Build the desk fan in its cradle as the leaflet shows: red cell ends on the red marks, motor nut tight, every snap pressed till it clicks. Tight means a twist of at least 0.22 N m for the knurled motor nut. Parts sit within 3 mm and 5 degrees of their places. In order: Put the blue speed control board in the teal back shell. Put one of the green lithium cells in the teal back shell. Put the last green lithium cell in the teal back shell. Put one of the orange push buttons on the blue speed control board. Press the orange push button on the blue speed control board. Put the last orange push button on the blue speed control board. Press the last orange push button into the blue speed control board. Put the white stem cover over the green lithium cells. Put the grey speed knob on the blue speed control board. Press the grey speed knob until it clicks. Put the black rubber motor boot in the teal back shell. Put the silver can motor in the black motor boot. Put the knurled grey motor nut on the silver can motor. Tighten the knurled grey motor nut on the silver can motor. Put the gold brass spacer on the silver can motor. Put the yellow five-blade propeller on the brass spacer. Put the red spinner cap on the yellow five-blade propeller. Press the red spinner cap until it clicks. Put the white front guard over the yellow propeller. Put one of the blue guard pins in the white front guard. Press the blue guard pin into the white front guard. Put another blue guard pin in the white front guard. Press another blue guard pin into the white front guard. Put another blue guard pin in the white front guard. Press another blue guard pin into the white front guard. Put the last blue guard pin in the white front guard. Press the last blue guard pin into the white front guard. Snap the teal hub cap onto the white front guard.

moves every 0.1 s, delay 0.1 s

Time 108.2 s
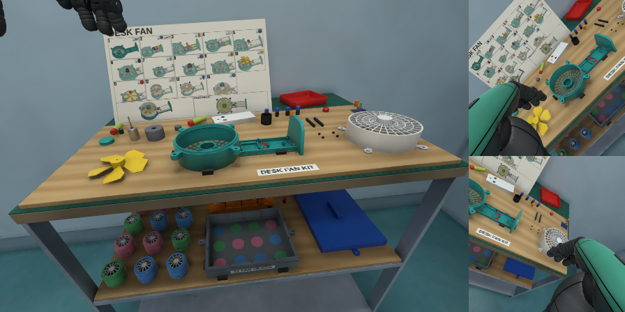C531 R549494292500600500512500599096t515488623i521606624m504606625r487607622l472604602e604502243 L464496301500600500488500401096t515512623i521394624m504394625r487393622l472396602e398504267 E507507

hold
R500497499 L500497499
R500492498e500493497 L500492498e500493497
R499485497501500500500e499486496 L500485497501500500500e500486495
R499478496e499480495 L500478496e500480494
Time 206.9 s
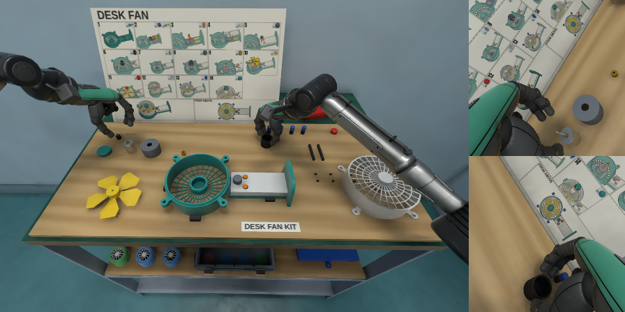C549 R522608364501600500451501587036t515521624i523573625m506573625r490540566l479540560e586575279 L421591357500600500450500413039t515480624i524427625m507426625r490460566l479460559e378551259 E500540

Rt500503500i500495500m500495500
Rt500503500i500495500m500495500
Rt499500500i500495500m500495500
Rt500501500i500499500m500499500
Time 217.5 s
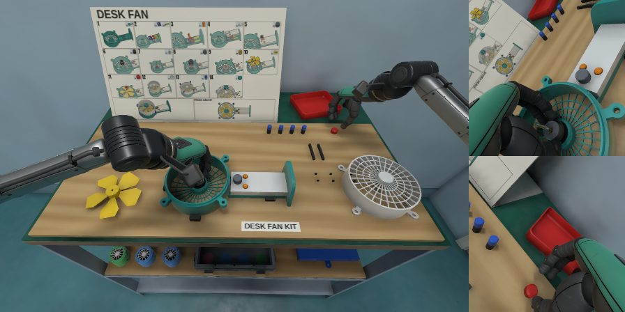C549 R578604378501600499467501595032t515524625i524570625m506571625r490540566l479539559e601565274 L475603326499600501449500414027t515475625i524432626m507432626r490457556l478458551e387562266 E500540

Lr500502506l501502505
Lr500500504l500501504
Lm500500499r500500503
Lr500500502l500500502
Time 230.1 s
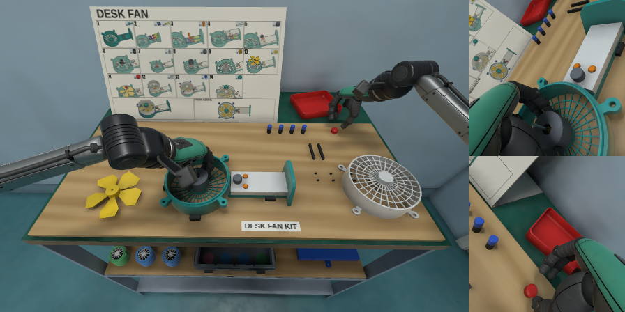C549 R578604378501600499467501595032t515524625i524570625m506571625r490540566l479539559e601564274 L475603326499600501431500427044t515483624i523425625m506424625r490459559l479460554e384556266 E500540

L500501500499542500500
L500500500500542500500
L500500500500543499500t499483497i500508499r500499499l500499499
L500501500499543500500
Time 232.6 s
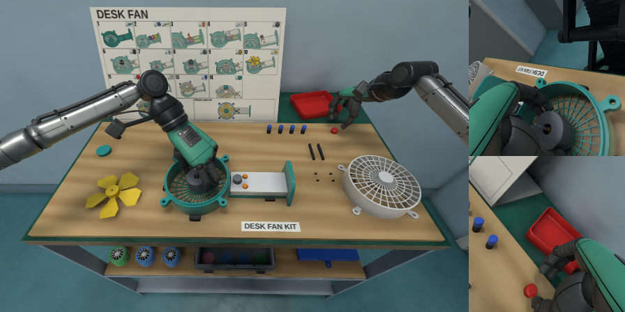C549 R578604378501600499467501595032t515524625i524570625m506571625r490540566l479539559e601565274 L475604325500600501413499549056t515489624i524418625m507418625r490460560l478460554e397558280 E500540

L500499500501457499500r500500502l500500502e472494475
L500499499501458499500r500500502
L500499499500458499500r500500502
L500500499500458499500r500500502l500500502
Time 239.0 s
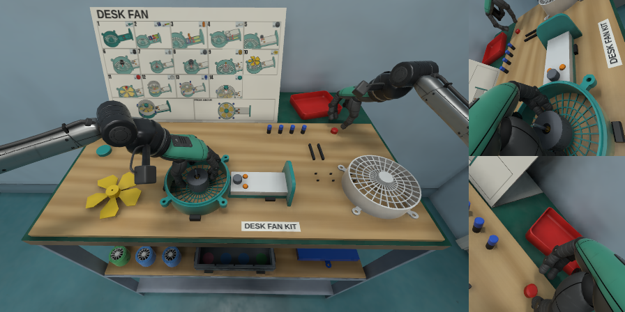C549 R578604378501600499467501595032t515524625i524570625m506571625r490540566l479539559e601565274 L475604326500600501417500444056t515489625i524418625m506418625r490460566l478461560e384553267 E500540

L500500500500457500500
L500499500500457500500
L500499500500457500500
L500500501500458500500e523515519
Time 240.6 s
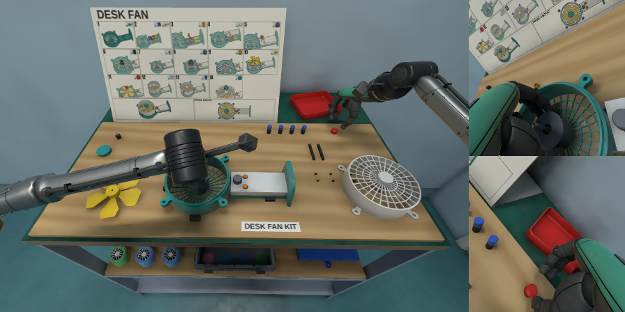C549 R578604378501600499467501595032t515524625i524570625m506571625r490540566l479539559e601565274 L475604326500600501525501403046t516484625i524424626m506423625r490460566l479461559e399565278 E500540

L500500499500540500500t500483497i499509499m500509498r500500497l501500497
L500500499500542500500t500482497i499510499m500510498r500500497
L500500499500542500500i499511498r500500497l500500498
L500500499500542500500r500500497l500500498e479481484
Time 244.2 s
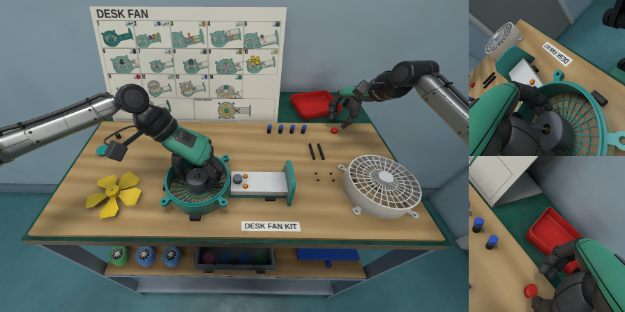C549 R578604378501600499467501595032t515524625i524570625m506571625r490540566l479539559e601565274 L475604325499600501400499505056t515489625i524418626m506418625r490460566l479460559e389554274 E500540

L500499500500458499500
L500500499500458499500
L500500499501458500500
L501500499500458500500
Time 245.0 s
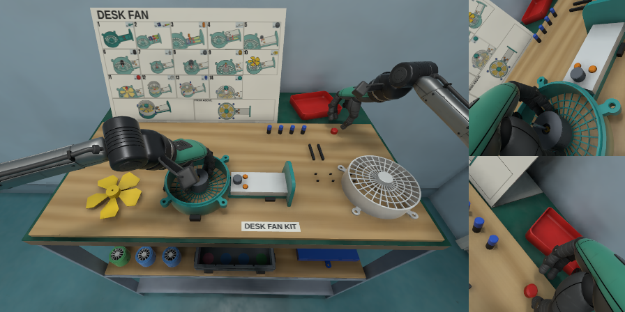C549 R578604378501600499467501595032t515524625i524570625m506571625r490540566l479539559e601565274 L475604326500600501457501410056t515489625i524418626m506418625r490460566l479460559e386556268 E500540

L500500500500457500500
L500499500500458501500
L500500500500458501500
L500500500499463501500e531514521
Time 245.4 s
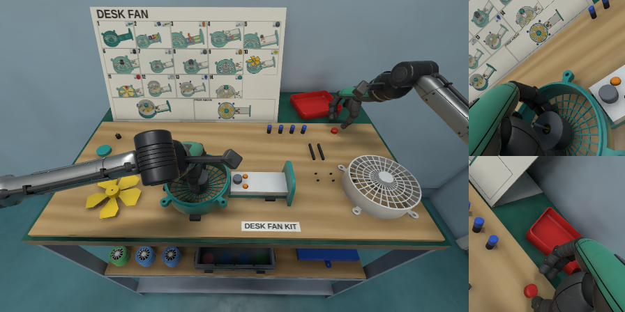C549 R578604378501600499467501595032t515524625i524570625m506571625r490540566l479539559e601564274 L475604326501600501515501401056t515489625i524418626m506418625r490460566l479460559e396563276 E500540

L500500500499472501500i500501500m500501500
L500500499499483502500t500496500i500505500m500505500
hold
L499500500500500501500i500505500m500505500
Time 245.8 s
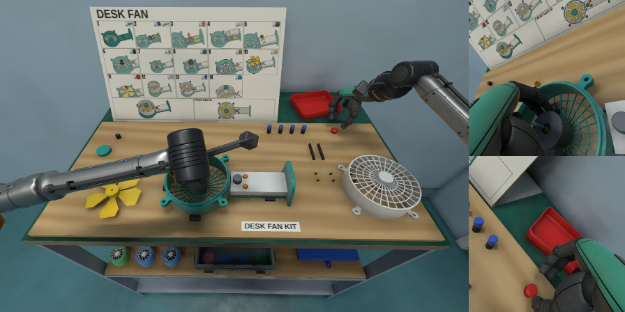C549 R578604378501600499467501595032t515524625i524570625m506571625r490540566l479539559e601564274 L475604325500600501541500409050t515486625i524422626m506421626r490460566l479460559e403566280 E500540

L499500500500503500500t500496500i500506500m500500499
L500500499500507500500t500496500m500499500
L500500499500513500500t500500499i500501500m500501500
L500500499500523500500t500494499i499504499m500505500r500500499l500500499
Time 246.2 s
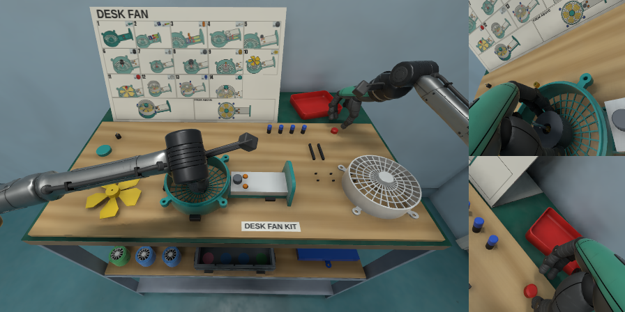C549 R578604378501600499467501595032t515524625i524570625m506571625r490540566l479539559e601564274 L475604326500600501532501405047t516484625i524424626m506421625r490460566l479460559e400565279 E500540

L500500499500533500500t500487497i499508498m500508498r500500497l500500497
L500500499500540500500t500483497i499510498m500509498
L500500499500542500500r500500497l501500498e471480479
L500500499500542500500t500483497i499510498m500509498r500500497l501499498
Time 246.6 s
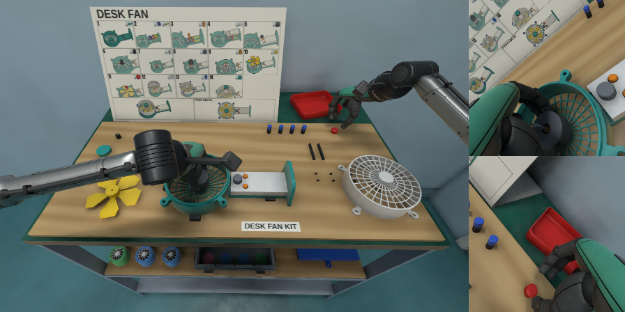C549 R578604378501600499467501595032t515524625i524570625m506571625r490540566l479539559e601565274 L475604326499600501482501402044t516483624i524425625m506423625r490460563l479460556e390559272 E500540

L500500499500543500500l501499498
L500500499500543499500r500500497l500500498
L499500499500542499500r500500497l500500498
L499500500500542499500
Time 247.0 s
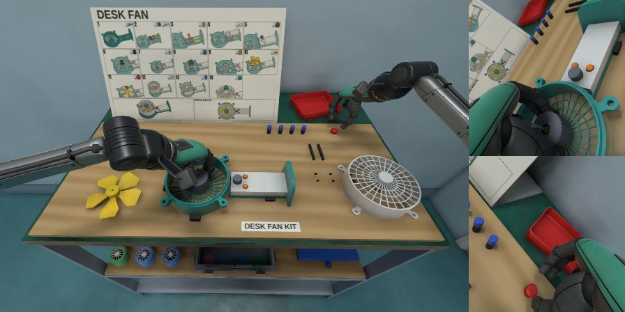C549 R578604378501600499467501595032t515524625i524570625m506571625r490540566l479539559e601565274 L475604326499600501430500428044t515483624i523425625m506423625r490460560l479460554e384553267 E500540

L500500500500542500500r500499498l500499498
L500500500500542500500
L500500500499543500500
L500500500499543500500r500499499l500499499
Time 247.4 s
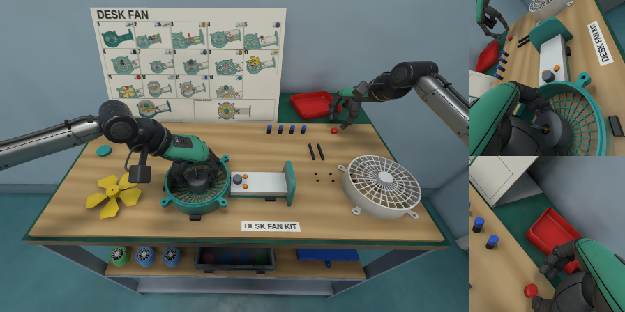C549 R578604378501600499467501595032t515524625i524570625m506571625r490540566l479539559e601565274 L475604326499600502402500479044t515483624i524425625m506424625r490459558l479459552e386552270 E500540

L500500500500542500500
L500500500500542500500e523504523
L500500500500543500500i499509499r499499499
L500500500500543500500
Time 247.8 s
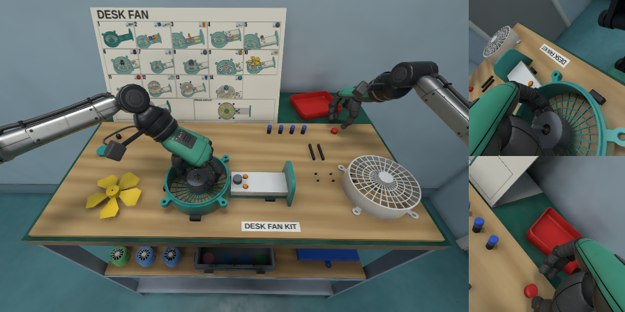C549 R578604378501600499467501595032t515524625i524570625m506571625r490540566l479539559e601565274 L475605325501600502407500537044t516483624i524425625m506424625r490458557l478458551e394555279 E500540

L501500500500542501500
L501500500500537501500e529498522
L501500500500528501500t500483497r500499499
L501500500500517501500t499492499i500504499m500503499
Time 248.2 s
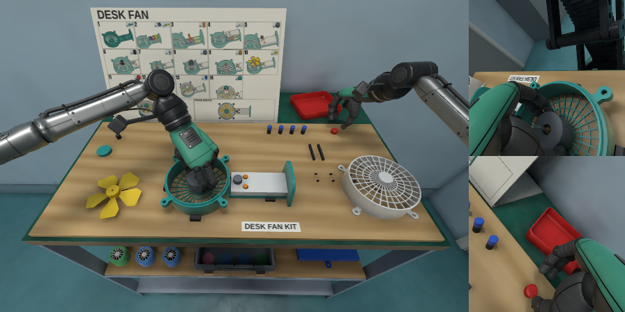C549 R578604378501600499467501595032t515524625i524570625m506571625r490540566l479539559e601565274 L475605325502600501437500578044t516484624i523426625m506424625r490458556l478458551e405554287 E500540

Lt499500500i500499500m500499500r500501500
L500500500500501501500t499501500r500501500
Lt499501500i500498500m500498500
Lt499501500i500498500m500497500
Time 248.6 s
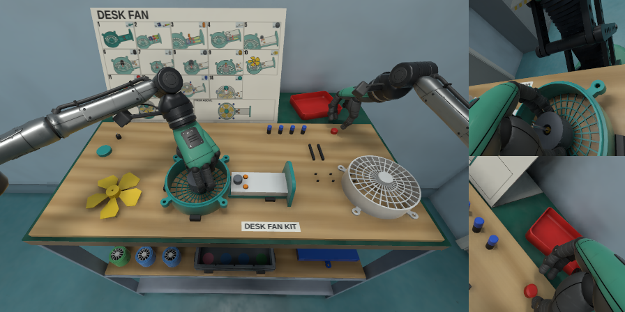C549 R578604378501600499467501595032t515524625i524570625m506571625r490540566l479539559e601565274 L475605325501600501442500581048t516486624i524424625m506423625r490458556l478458551e406554288 E500540

Lt500502500i500496500m500496500
Lt499504500i500495500m500496500r500501504l500500502
Lt499502500r500501503l501502505
L500500500500498500500i500497500r500501507l501503504
L500500500500491500500l501502504
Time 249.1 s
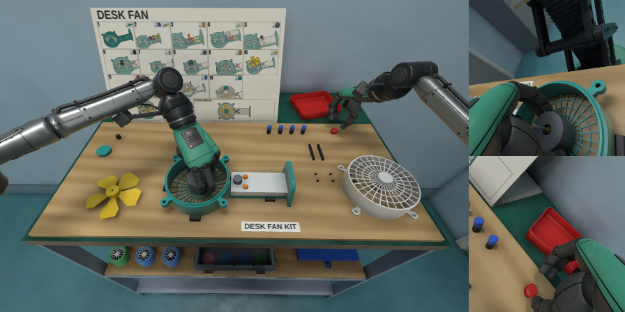C549 R578604378501600499467501595032t515524625i524570625m506571625r490540566l479539559e601565274 L475605325501600501441499581056t515489624i524419625m507418625r490459559l479459554e406555288 E500540

L500499500500481500500r500500504l500500503
L500499500500470500500r500500502l500500503
L500500499500462500500r500500502e471498479
L499500499500459499500
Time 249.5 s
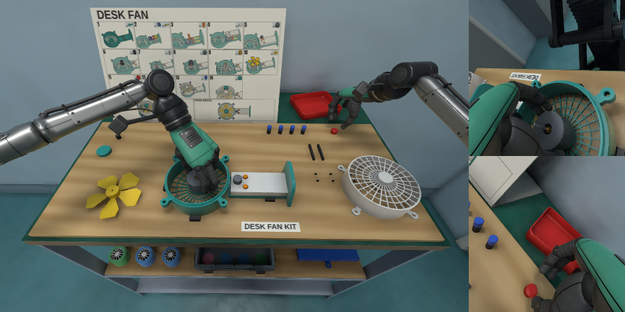C549 R578604378501600499467501595032t515524625i524570625m506571625r490540566l479539559e601565274 L476605326500600501420499559056t515489624i524418625m507418625r490460565l479460558e399555282 E500540

L499499499500458499500r500500501l500500501
L500499499500458499500
L501499500501458500500
L500500500501458500500
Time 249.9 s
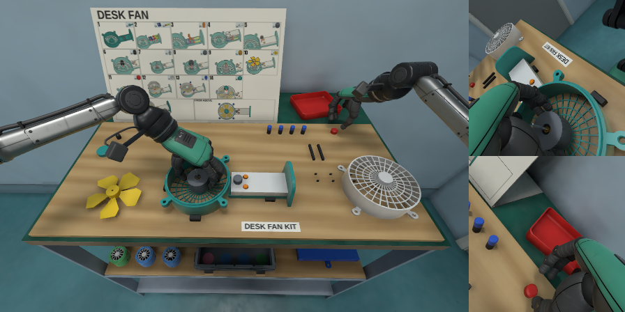C549 R578604378501600499467501595032t515524625i524570625m506571625r490540566l479539559e601565274 L475605326500600501400500505056t515489624i524418625m507418625r490460566l478461559e388553273 E500540

L500500500500458499500e484490484
L500499499500458499500
L501499499500458499500
L501499499500458500500
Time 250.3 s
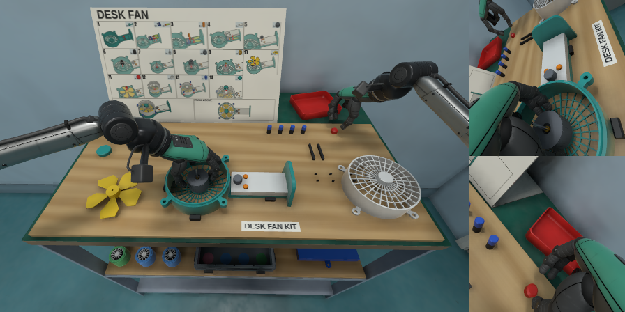C549 R578604378501600499467501595032t515524625i524570625m506571625r490540566l479539559e601565274 L475604326499600501414500448056t515489624i524418625m507418625r490460566l478461560e383551268 E500540

L500500500500458500500
L500499501501458500500
L500500501501457500500
L501500500500457500500
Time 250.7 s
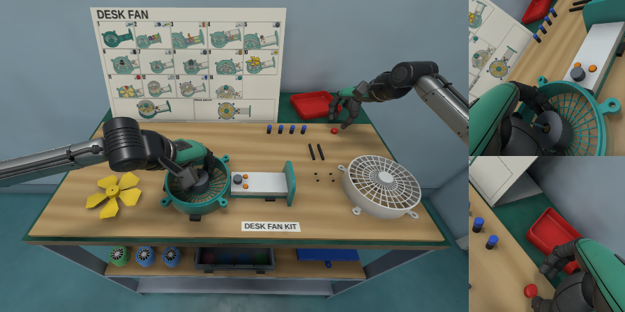C549 R578604378501600499467501595032t515524625i524570625m506571625r490540566l479539559e601565274 L475604326500600501457501410056t515489624i524418625m507418625r490460566l478461560e386555270 E500540

L500500500500457500500
L500500500500458501500e531516524
L500500500499460501500
L500500500499467501500
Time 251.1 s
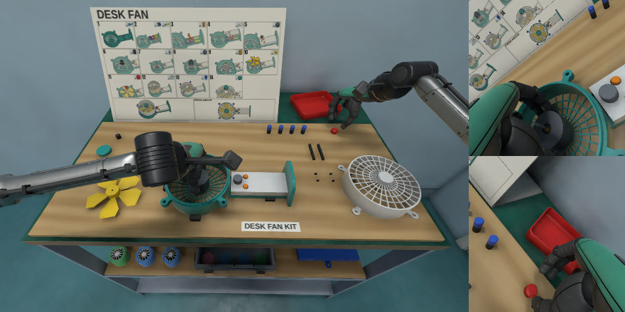C549 R578604378501600499467501595032t515524625i524570625m506571625r490540566l479539559e601565274 L475604326501600502514501401056t515489624i524418625m507418625r490460566l478461560e397562278 E500540

L500500499499477501500t500496500i500503500m500503500
L499500499499488501500t500495500i500505500m500505500
L500500499499497501500t500495500i500505500
L499501500500501501500t500496500i500505500m500505500
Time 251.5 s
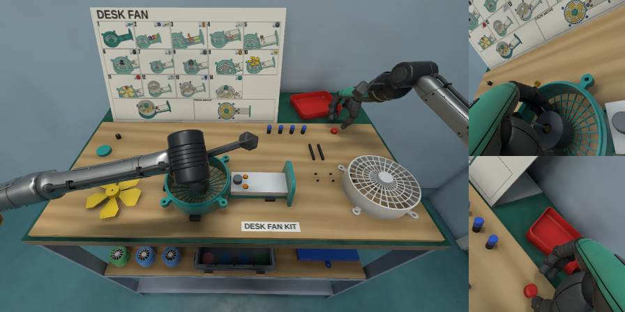C549 R578604378501600499467501595032t515524625i524570625m506571625r490540566l479539559e601565274 L475604326501600501541500409049t515485624i524421625m507421625r490460566l478461560e402565281 E500540

L500500500500504501500t500496500i500501500m499500500
L500500499500510500500t500497500i500501500m500501500
L500500499500518500500t500491499i500504500m500504499r500500498l501500498
L500500499500528500500t500485497i499508499m500508498r500500497e476486487
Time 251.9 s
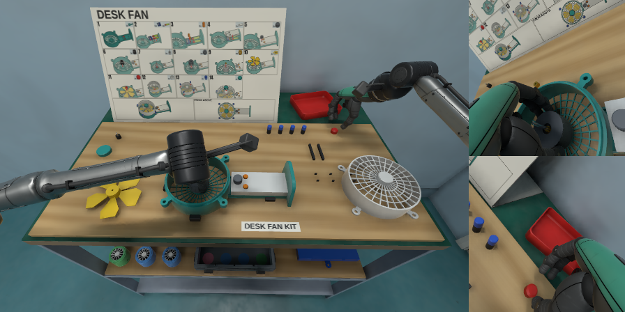C549 R578604378501600499467501595032t515524625i524570625m506571625r490540566l479539559e601565274 L475604326500600501532501405047t516484625i524422625m506422625r490460566l478461559e399563279 E500540

L500500500500537500500t500484497i499508499m500509498l501500497
L500500500500542500500t500483497i499510499m500510498r500500497
L500500499500543500500r500500497l500500498
L500500499500542500500l500500498
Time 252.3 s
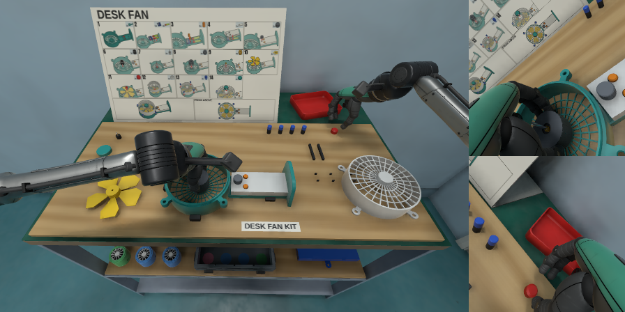C549 R578604378501600499467501595032t515524625i524570625m506571625r490540566l479539559e601565274 L475604326499600501482501402044t516483624i524424626m506423625r490460562l479461556e389557272 E500540

L500501499500542500500r500500497l500499498
L500501500500542499500
L500501500499542499500t501482497r500499497l500499498
L500501500499542500500
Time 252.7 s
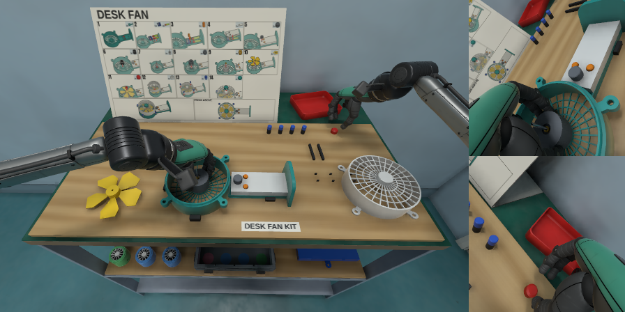C549 R578604378501600499467501595032t515524625i524570625m506571625r490540566l479539559e601565274 L475604326499600501430501428044t515483624i524425626m506424625r490460559l479460554e384552267 E500540

L500501500500542500500
L500501500500542500500i499508498r500499499l500499498e508498512
L500501500500543500500
L500501500499543500500
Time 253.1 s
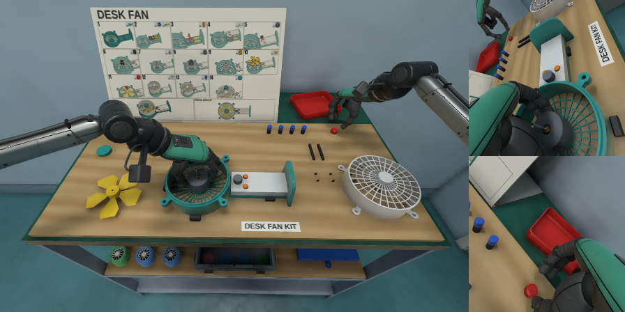C549 R578604378501600499467501595032t515524625i524570625m506571625r490540566l479539559e601565274 L475604326500600502402500479044t515483624i524425625m506424625r490459557l478459552e386551272 E500540

L500501500499543500500r499499499
L500501499500543500500
L500501499500543501500
L501501500500542501500e531500526
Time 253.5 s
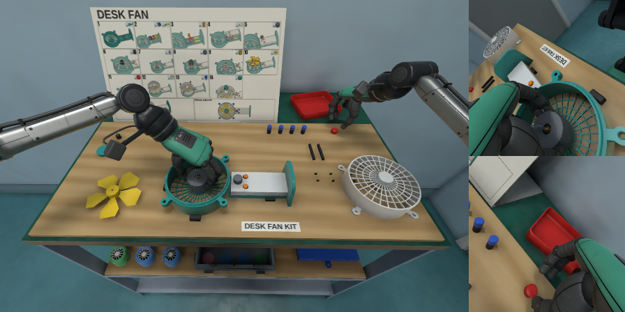C549 R578604378501600499467501595032t515524625i524570625m506571625r490540566l479539559e601565274 L475604326501600502410500544044t516483624i524425625m506424625r490458556l478458551e396554280 E500540

L501501500499540501500
L501501499499533501500
L500501499499523501500t499487498i499505499m500505499
L500501499500512501500t500496500i500501500m500501500
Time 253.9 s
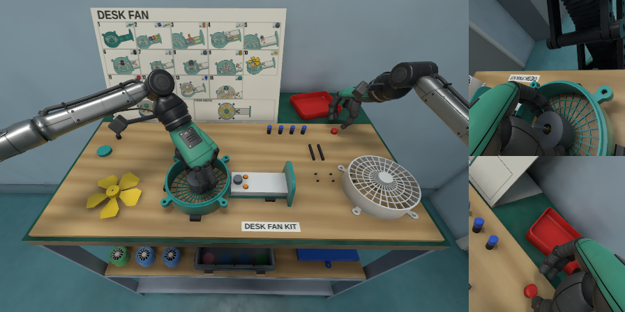C549 R578604378501600499467501595032t515524625i524570625m506571625r490540566l479539559e601565274 L475605326501600501437500577044t517483625i524425625m506425625r490458556l478458551e405554288 E500540

Lt500501500i500499500m500499500
Lt500501500i500499500m500499500
Lt499501500i500498500m500498500
Lt500502500i500497500m500497500
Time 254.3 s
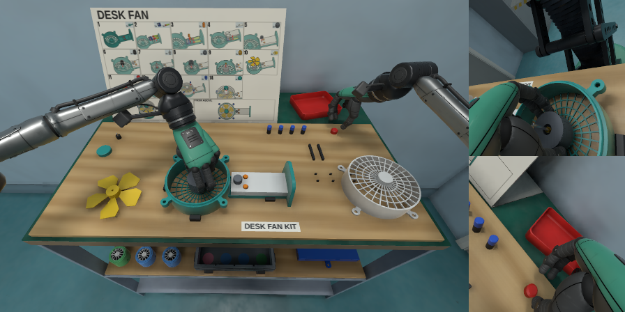C549 R578604378501600499467501595032t515524625i524570625m506571625r490540566l479539559e601565274 L475605325501600501442500581048t517486625i524423625m506423625r490458556l478458551e406554288 E500540

Lt499504500i500495500m500495500r500501502l500501501
Lr500500504l500502504
Lt499502500r500501503l501503504
L500499500500494500500t499500500r500501506l501501505
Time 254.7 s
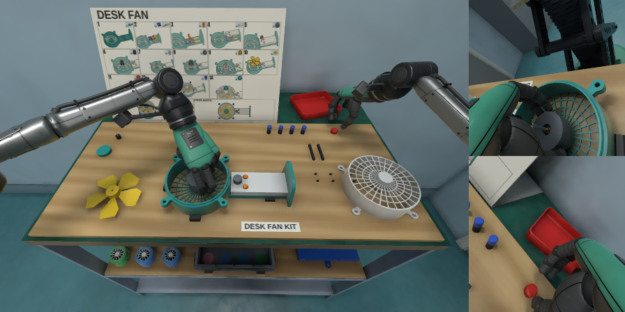C549 R578604378501600499467501595032t515524625i524570625m506571625r490540566l479539559e601565274 L475605325501600501442499581056t516489625i524419625m506418625r490458559l478460553e406554288 E500540

L500499500500486500500
L500500500500475500500r500501505l500500503
L500500499500466500500r500500502e474498483
L500499499500460500500r500500502l500500502
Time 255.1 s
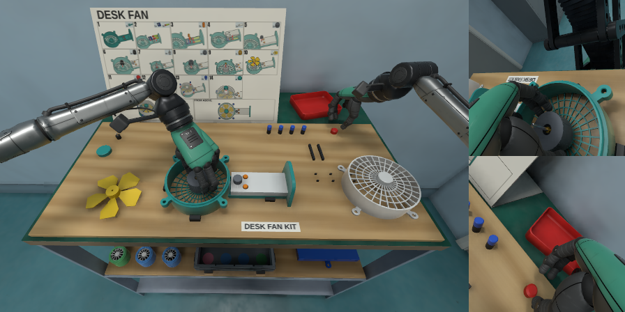C549 R578604378501600499467501595032t515524625i524570625m506571625r490540566l479539559e601565274 L475605325500600501424499565056t515489625i524418625m506418625r490460565l478461558e400554284 E500540

L500499500500458499500
L500499500500458499500l501500501
L500499500501458499500
L500499499501458499500
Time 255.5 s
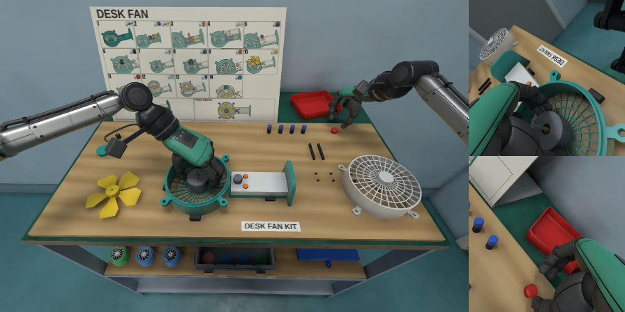C549 R578604378501600499467501595032t515524625i524570625m506571625r490540566l479539559e601564274 L475604326499600501401499512056t515489625i524418625m506418625r490460566l479461560e389552274 E500540

L500500499500458499500e482491481
L501500499500458499500
L501499500500458500500
L501499499500458500500
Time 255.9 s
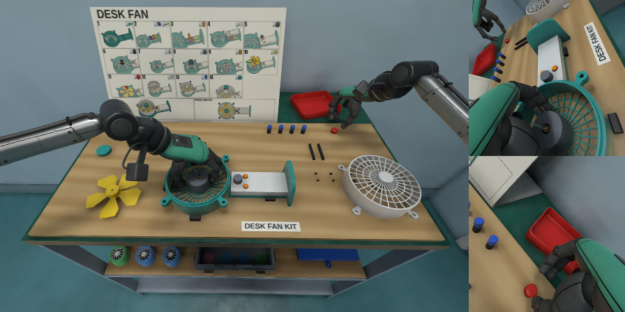C549 R578604378501600499467501595032t515524625i524570625m506571625r490540566l479539559e601565274 L475605326500600501411500455056t515489625i524418625m506418625r490460566l479461560e384550268 E500540

L500499500500458500500
L500499500501458500500
L500500500501457500500
L500500501500457500500
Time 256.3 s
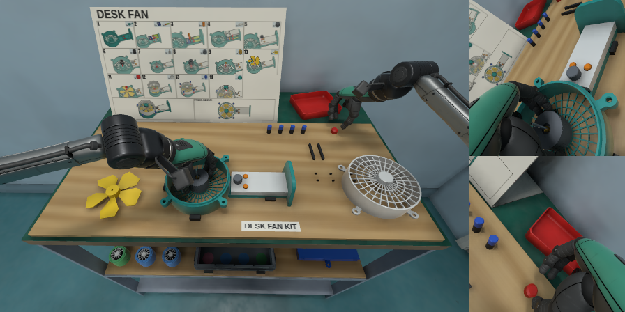C549 R578604378501600499467501595032t515524625i524570625m506571625r490540566l479539559e601565274 L475604326500600501450501413056t515489625i524418625m506418625r490460566l479461560e386554269 E500540

L500500501500457500500e523514521
L500500500500458500500
L500500500500458501500
L500500499499463501500
